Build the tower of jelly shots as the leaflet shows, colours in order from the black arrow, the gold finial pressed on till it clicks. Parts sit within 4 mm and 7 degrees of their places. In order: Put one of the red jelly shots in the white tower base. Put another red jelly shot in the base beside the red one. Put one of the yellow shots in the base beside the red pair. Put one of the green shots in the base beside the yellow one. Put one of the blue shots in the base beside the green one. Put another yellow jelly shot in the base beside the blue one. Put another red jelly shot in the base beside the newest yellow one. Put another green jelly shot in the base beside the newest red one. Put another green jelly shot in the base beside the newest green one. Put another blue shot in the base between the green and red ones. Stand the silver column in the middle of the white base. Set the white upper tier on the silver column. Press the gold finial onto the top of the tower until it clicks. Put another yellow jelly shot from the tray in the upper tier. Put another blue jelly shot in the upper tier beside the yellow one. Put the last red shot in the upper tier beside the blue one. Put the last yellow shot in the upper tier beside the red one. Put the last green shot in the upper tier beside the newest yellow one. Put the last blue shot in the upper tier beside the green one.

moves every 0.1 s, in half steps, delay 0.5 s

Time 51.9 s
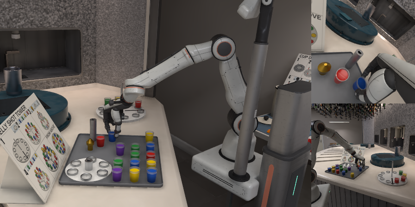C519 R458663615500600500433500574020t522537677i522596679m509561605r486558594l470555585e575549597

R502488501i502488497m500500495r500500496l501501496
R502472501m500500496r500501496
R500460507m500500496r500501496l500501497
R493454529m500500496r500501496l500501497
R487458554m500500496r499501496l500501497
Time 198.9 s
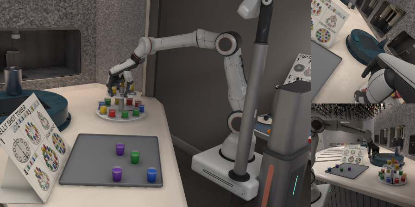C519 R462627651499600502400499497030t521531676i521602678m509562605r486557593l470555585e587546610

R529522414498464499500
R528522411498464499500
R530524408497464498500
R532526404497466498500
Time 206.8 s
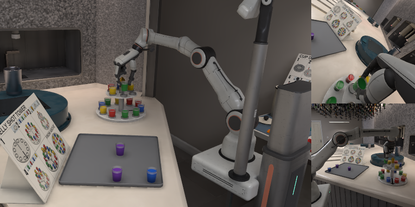C519 R463622697499600500411500454020t522537676i521594678m510564589r486560580l469559573e564570644

R503520499
R503514499t500508498i501491498
R503508499t500503499i500497499
R503504499t500499500i500501500
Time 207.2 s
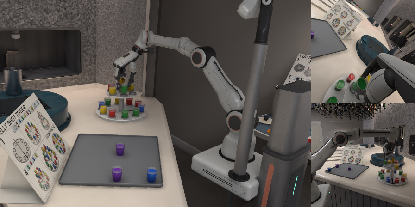C519 R463627697499600500411500454021t521537676i522593678m510564589r485561579l469559573e564570644

Rt500499500
R503496499t500498500i500502500
R503492499t500498500i500502500
R504488498t500495500i500506500m500499502r500499502l500499502
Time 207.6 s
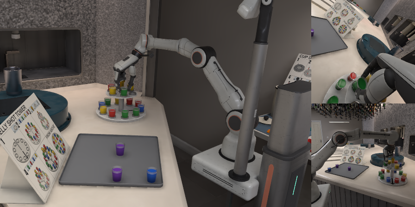C519 R463631697499600500411500454021t521536676i522594678m510564589r485561579l469559573e564570644

R507478485500504500500t500497500m500499508l500500504
R510472469500508500500i500504500m499499508r500497508l500499505
R517480444500512500500m499500509r500498506l501497508
R522494424500518500500m500499507
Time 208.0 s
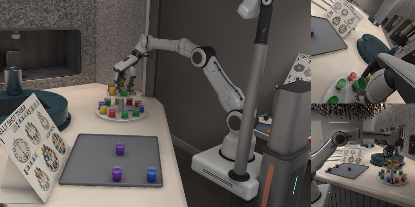C519 R463631697499600500411500454025t521534676i522596678m510564589r485561579l469559573e564570644

R527504410500522500500m500500503r500500503
R529508402500524500500m500500503r500500503l501500502
R530512398500526500500m500500503r500500503l501500502
R531512396500526500500r500500503l501500502
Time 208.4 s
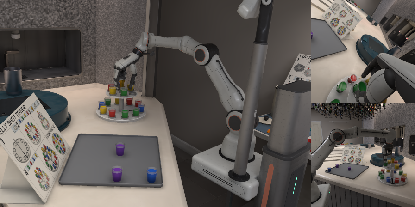C519 R465627690499600500409500460030t521531676i522602678m509563598r486558586l469557579e568563637

R531514396500526500500m500500502r500500503
R531514399500528500500r500500503
R531514399500528500500
R530512398500528500500
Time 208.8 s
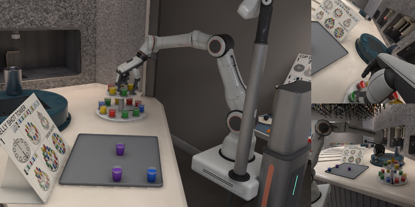C519 R470629669499600500403499478030t521531676i522602678m509562603r486558590l469556583e582549619

R528512404500528500500
R525510416500526500500
R522510424498524499500
R522512424498524499500
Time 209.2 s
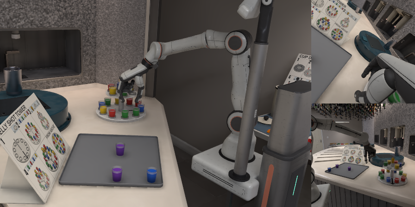C519 R477633647499600500400499499030t521531676i522602678m509562605r486558593l470556585e598543604

R521512426498524499500
R521510426498524499500
R522512424498524499500
R522512421498524499500
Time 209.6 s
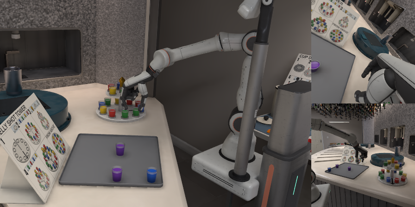C519 R482636627499600501402499520030t521531676i522602678m509562605r486558594l470556585e611543598

R524514414499528497500
R527514406499530497500
R527516401498530499500
R529516400498530499500
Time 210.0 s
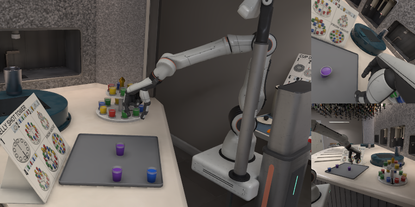C519 R487638610499600500407499538030t521531676i522602678m509562605r486558594l470556585e618543598

R529518400498528496500
R528518397498526496500
R528520397498526496500
R529518400498524496500
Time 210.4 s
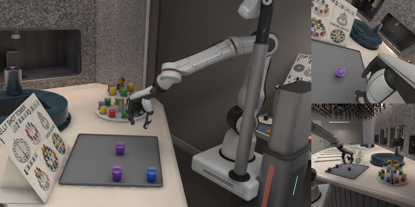C519 R492642590498600500418498558030t521531676i522602678m509562605r486558594l470556585e617543601

R530520401498522496500
R530520401496522495500
R527520401496522495500
R527520406497520498500
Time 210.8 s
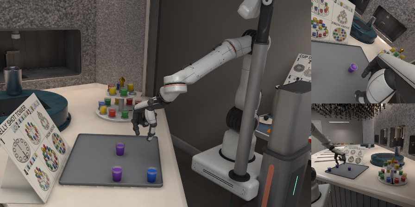C519 R498645567498600501432498574030t521531676i522602678m509562605r486558594l470556585e606543597

R524522421497516498500
R518522443496512495500
R509518468
R505514489
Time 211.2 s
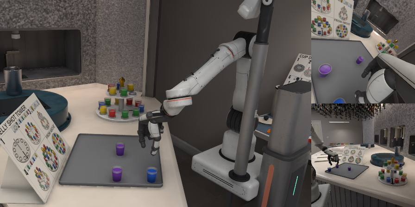C519 R504649545498600501446498584030t521531676i522602678m509562605r486558594l470556585e596545585

R502506501497500498500
hold
R501500503
hold
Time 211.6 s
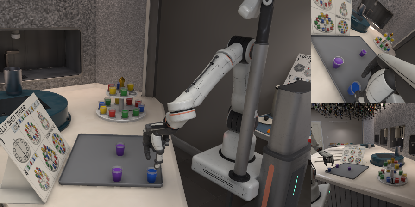C519 R508654531499600501454499589030t521531676i522602678m509562605r486558594l470556585e590548576

hold
hold
hold
hold
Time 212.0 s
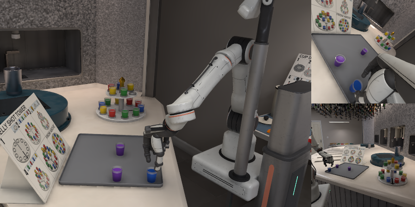C519 R508655531500600499454500589030t521531676i522602678m509562605r486558594l470556585e590548576

R501500503
hold
R501498503
R501498503
R501504503
R501516503
R501526503
R502530501
R502526501t500503500i499496500
R502518501t500504500i499495500
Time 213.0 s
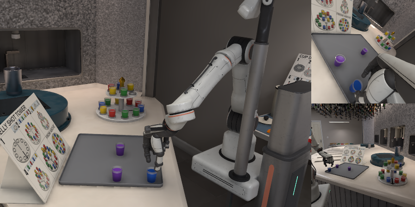C519 R508655531500600499454501589030t521531676i522602678m509562605r486558594l470556585e590548576

R501510503i500495500
R501504503t500503501i500494500
R501502503t500503501i500494500
Rt500504500i500494500
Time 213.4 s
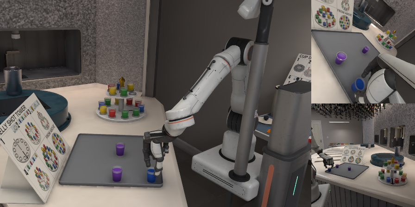C519 R508661531500600499454501589029t521532676i521601678m509562605r486558594l470556585e588549574

Rt500502499i500497499
Rt501506498i501493498m500500498r500500498l500500499
Rt501511497i502489497m500499495r500500496l501500496
Rt501514497i502488497r500500496
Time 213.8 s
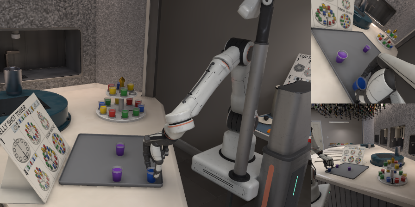C519 R508663531500600499454501589022t521536677i521595678m509562605r486558594l470556585e587549573

R502492501m500500495r500500496l501501496
R501482503m500500495r500500496l501501496
R500464507500502500500i501488497r500501496
R499452523500504500500m500500496r500501496l500501497
R498450551500506500500m500500496r500501496l500501497
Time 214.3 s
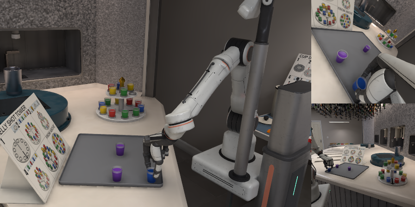C519 R508663531500600499454501589019t522537676i522593678m509561601r486557590l470556581e587549573

R499456580500508500500
R497464598500510500500m500501496r500501496l500501497
R496472607503512499500
R495476608503512499500
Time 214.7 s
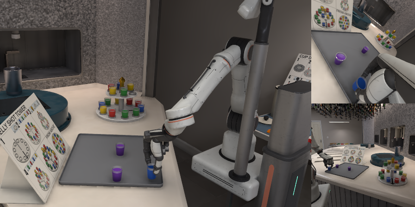C519 R508656533500600499455501589019t521537676i522594678m509562596r486558585l470557577e590548576

R495478608502514501500m500501498r499502499l500501499
R494478610502514501500
R494478610503514499500
R491478611504514500500
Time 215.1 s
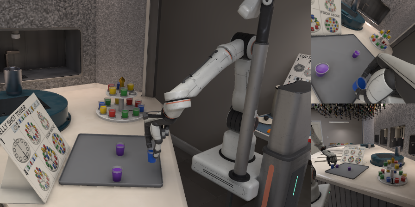C519 R507648553500600499462501592019t521537676i521594678m509563591r486559581l469559573e597544588

R490480608504514500500
R490480608503516499500
R489480610503516499500
R486478607504516500500
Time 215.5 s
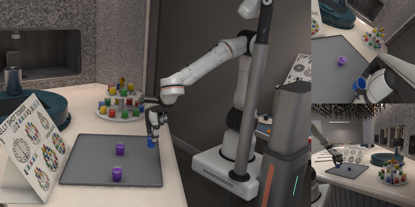C519 R506644576500600498471502596020t521537676i521593678m510564589r486560580l469560573e604543596

R485478609504516500500
R483480608503516502500
R482480607503518502500
R482480607504518500500
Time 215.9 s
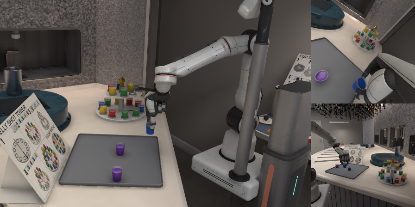C519 R503639600500600498482502598020t521537676i521593678m510564589r486560580l469560573e608543598

R479480607504516500500
R476480608504514500500
R476480608503514502500
R474480607503516502500
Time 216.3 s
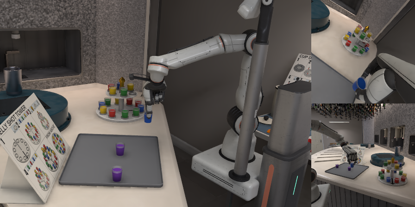C519 R499635623500600498494502600020t521537676i521593678m510564589r486560580l469560573e606543598

R474478604504514500500
R471480605504512500500
R471480605503512502500
R471480605502512501500
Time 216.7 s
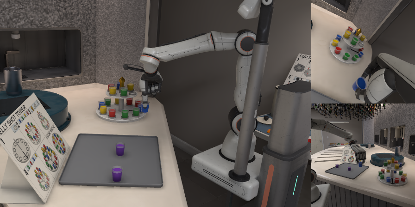C519 R494631647500600498505502600020t522537676i521593678m510564589r486560580l469560573e598543600

R468480605502512501500
R468482605503512502500
R469482601503510502500
R470482599503510502500
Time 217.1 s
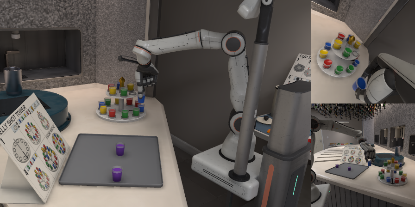C519 R488626670500600499515501599020t522537676i521593678m510564589r486560580l469560573e585546606

R472488592503510502500
R478498571503506502500
R486504548503504502500
R493506522
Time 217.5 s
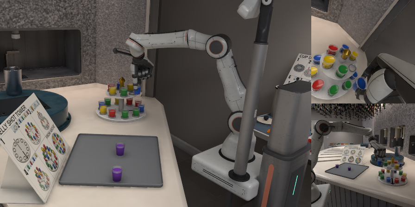C519 R481622693500600499524501597020t522537676i521593678m510564589r486560580l469560573e571553616

R498506506
R501502498502500501500
R503498499
hold
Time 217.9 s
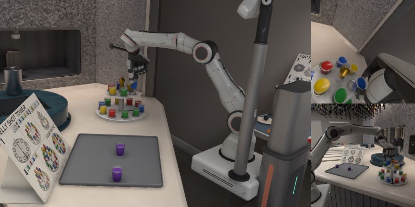C519 R475621709500600499529501596020t522537676i521593678m510564589r486560580l469560573e561562625

hold
hold
hold
R504498498
hold
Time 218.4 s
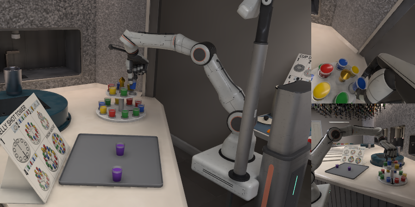C519 R475622710499600500529500596020t522537676i521593678m510564589r486560580l469560573e561562626

R504496498
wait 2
R504512500
R504524500
R504530500
R503526499
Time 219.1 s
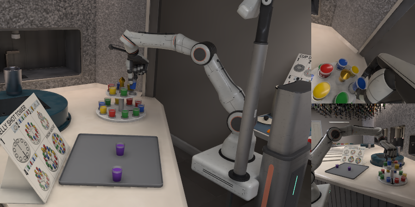C519 R475622709499600500529500596020t522537676i521593678m510564589r486560580l469560573e561562625

R503520499
R503516499t500509498i501491498
R503510499t500503499i500497499
Rt500499500i500501500
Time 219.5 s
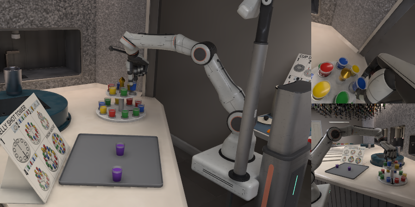C519 R475626709500600500529500596020t522537676i521593678m510564589r486560580l469560573e561562625

Rt500499500i500501500
Rt500498500i500502500
R504494500t500498500i500502500
R504488500t500495500i500506500m500499503r500499502l500499502
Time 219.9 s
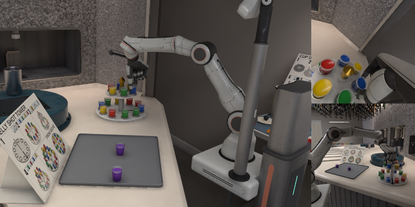C519 R475631709500600500529500596020t521537676i521594678m510564589r486560580l469560573e561562626

R503472499m500499508r500498506l500500504
R503454499t500498500i500503500m500497510r500499505l501497506
R509432494t500494500i500506500m499499510r500498509l502496506
R518424487t500489500i500511500m499500508l501497505
R537430472t500484500i500515500r500499506l501499505
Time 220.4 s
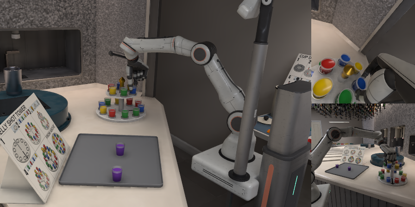C519 R475631709499600500529500596025t521534676i521597678m510564589r486560580l469560573e561562625

R555446455t500483500i500516500m500501503l501500503
R570456443i500512500r500500502l501500502
R575466439m500500501l500500501
R575468439r500500501
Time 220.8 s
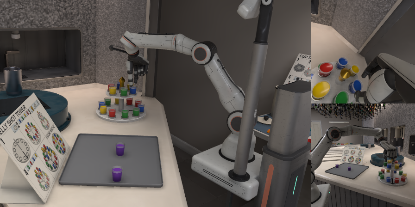C519 R476619708499600500529500596033t521528676i521605678m509561601r486557589l470556580e563560624

R573470438
R571470441
R567472443
R555478455
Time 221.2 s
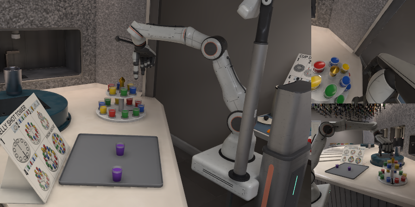C519 R488608698499600501529500596062t521510676i521623678m509562605r486557593l470555584e578550615

R540484466
R523492482
R513496491
hold
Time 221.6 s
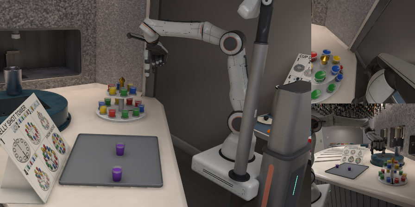C519 R504602685498600501529500596063t521509676i521624678m509562605r486557594l469555584e595544605

hold
hold
hold
hold
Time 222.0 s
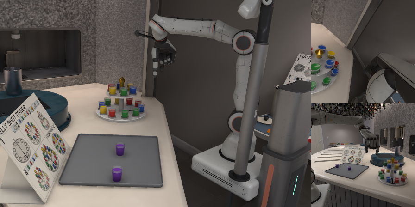C519 R511599679499600501529500596063t521509676i521624678m509562605r486557594l469555584e601543602

hold
hold
hold
hold
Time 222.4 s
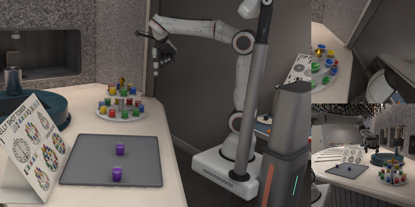C519 R511599679499600500529500596063t521509676i521624678m509562605r486557594l469555584e600543603

hold
hold
hold
hold
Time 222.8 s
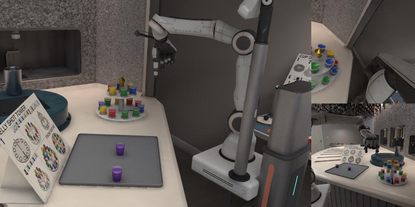C519 R511599679499600500529500596063t521509676i521624678m509562605r486557594l469555584e600543603

hold
hold
hold
hold
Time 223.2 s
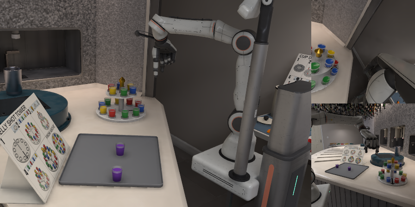C519 R511599679499600500529500596063t521509676i521624678m509562605r486557594l469555584e600543603

done
